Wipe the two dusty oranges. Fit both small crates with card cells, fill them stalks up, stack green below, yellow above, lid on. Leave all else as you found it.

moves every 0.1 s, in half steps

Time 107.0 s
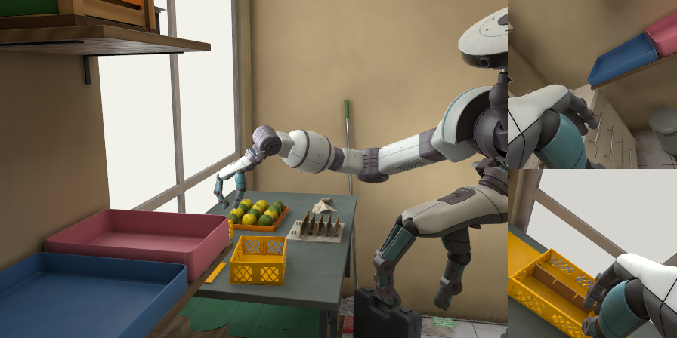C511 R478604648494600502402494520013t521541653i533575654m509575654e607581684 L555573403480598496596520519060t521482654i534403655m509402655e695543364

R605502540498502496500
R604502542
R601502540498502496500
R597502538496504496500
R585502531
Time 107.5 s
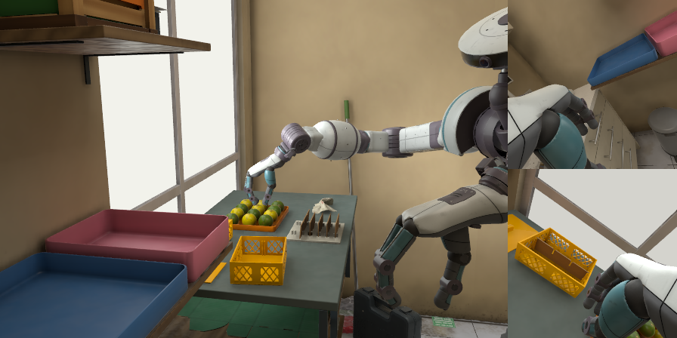C511 R504604658496600501403496523013t521541653i533574654m509575654e634563699 L555573403480598496596520519060t521482654i534403655m509402655e695543364

R571500527
R561500522
R563500524498502496500e542328506
R575502529e548342494
R585500535498502498500e561360486
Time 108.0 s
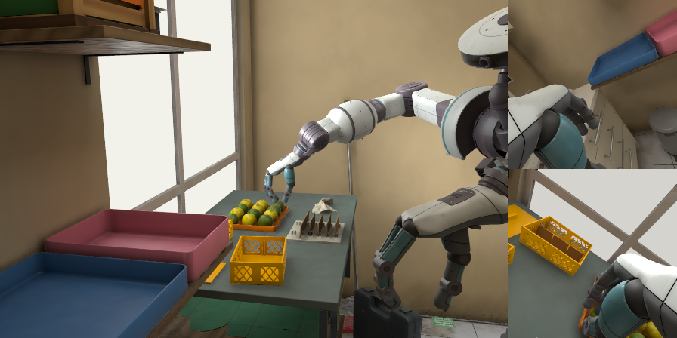C511 R521604664497600501403497523013t521541654i533574654m509575654e648522704 L555573403480598496596520519060t521482654i534403655m509402655e695542364

R595502538498504498500
R595508538
R579526531498502496500
R555544522
R528550513
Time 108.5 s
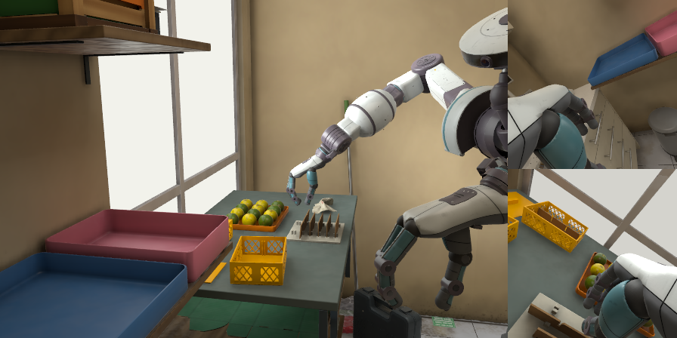C511 R540609671499600500403499525013t521541654i533574654m509575654e661499699 L555573403480598496596520519060t521482654i534403655m509402655e695542364

R510544506
R502526500
hold
hold
hold
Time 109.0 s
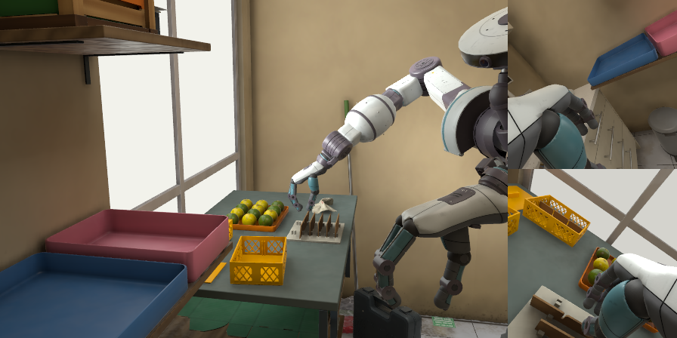C511 R541615672499600500403499525013t521541654i533574654m509575654e660501700 L555573403480598496596520519060t521482654i534403655m509402655e695542364

R498518500
R498536502
R498546502
R498544502
R500536500
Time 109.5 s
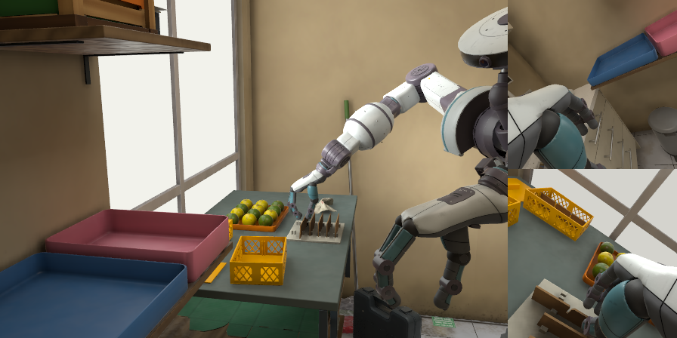C511 R541624672499600499403500525013t521541654i533574654m509575654e658507702 L555573403480598496596520519060t521482654i534403655m509402655e695542364

R500528498
R500514498
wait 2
R500500500
Rt500503499m500499500
Rt500506499i500497500m500495500
R500502500t500506500
